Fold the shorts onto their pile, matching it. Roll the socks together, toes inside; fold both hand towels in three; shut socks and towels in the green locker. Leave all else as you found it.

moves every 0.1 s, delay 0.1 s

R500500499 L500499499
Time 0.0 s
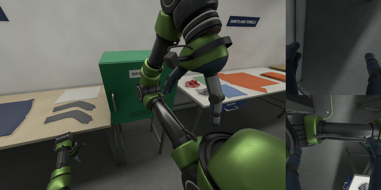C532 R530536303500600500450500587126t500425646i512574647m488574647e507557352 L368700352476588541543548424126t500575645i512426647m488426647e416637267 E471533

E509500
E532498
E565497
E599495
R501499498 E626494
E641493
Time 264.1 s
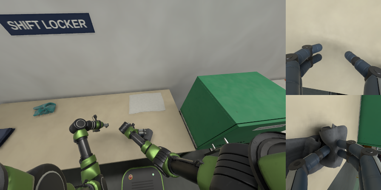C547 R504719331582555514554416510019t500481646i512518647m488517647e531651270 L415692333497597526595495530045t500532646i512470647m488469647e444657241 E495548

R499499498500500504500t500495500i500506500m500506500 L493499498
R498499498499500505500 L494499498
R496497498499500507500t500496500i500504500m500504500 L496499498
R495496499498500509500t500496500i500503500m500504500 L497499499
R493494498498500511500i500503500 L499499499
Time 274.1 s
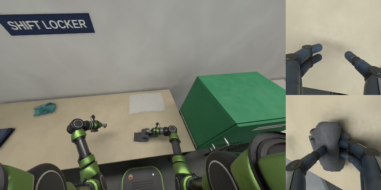C547 R512723332438578508578562489018t500481645i512516646m488517646e555657246 L412692333497597526595495530045t500532646i512470647m488469647e443657242 E495548

Rt500521490i500484494m500483494
Rt500519491i500485494m500484494
Ri500485494m500484494
Rm500484493
Rt500519490i500485494m500483493
hold
Rt500520490
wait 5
R499499499
hold
hold
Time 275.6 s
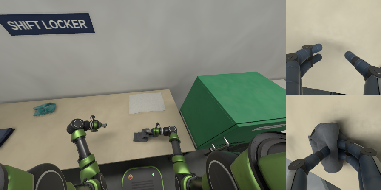C547 R511723332439578508578562489007t500488642i512511644m488512645e555657245 L412692333497597526595495530045t500532646i512470647m488469647e443657242 E495548

hold
hold
R499498499500500495500
R499496500499500489500
R498494500498500485500
R498493500498500484500
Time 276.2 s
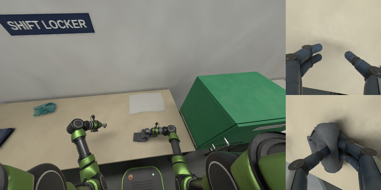C547 R511722332446584507583554488007t500488642i512512644m488512645e555657244 L412692333496597526595495530045t500532646i512470647m488469647e443657242 E495548

R497493500498501484500
R497493500498501484500i500484493
R497493500498500483500
R498493500498500483500
R498493500498500483500
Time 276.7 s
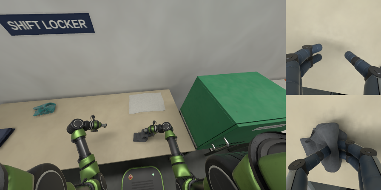C547 R510720332468595505594533487007t500488642i512512645m488513645e556657243 L412692333496597526595495530045t500532646i512470647m488469647e443657242 E495548

R497493500498500484500
R497493500498500484500m500482492
R497493500498500484500
R496494499498500483500
R495494500498499483500
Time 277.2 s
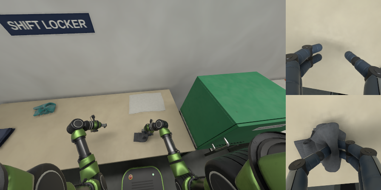C547 R510718332491600502599509486007t500489642i512512645m488513645e556657246 L412692333496597526595495530045t500532646i512470647m488469647e443657242 E495548

R495495500498499483500
R495495499497499483500
R495495499497499483500
R494495499497498482500
R494495499498498482500
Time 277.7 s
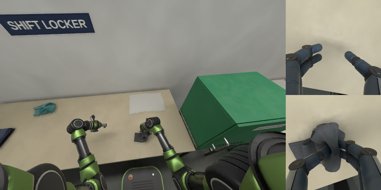C547 R508716332516599499598484488006t500489642i512513645m488513646e554657253 L412692333496597526595495530045t500532646i512470647m488469647e443657242 E495548

R494495499498498482500
R494495499498499483500
R495495499498499483500t500518491
R494495499498499483500
R494496499498498482500
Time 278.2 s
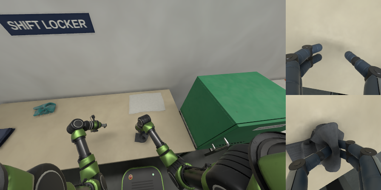C547 R506714332540592497591460491006t500490641i512513645m488514646e548656260 L412692333497597526595495530045t500532646i512470647m488469647e443657242 E495548

R494498499498498482500
R494499499499498483500
R494499499499498483500
R494500498499498483500
R494500498499497483500
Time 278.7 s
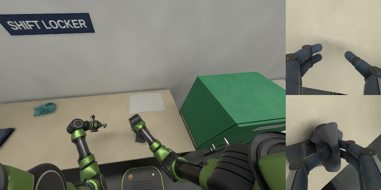C547 R504713332562578496578438494006t500490641i512513645m488514646e540654267 L412692333497597526595495530045t500532646i512470647m488469647e443657242 E495548

R494501498499497483500
R494501498499497483500i500482492
R495501497499498483500m500480491
R495501498499498483500
R495501498499498483500
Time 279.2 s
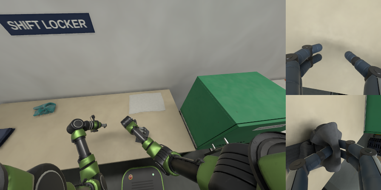C547 R502714331580561498561420498006t500491641i512513646m488514646e530651273 L412692333497597526595495530045t500532646i512470647m488469647e443657242 E495548

R494501498499498484500
R495501498500497485500
R497500498500498489500
hold
hold
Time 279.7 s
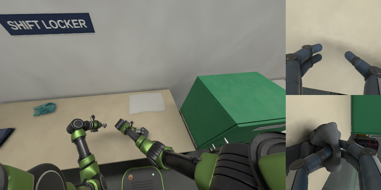C547 R501714331590544500544410500006t500491641i512514646m488514646e521646278 L412692332497597526595495530045t500532646i512470647m488469647e444657242 E495548

hold
R501500499
hold
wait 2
R497501500500500499500
R493503500500500498500
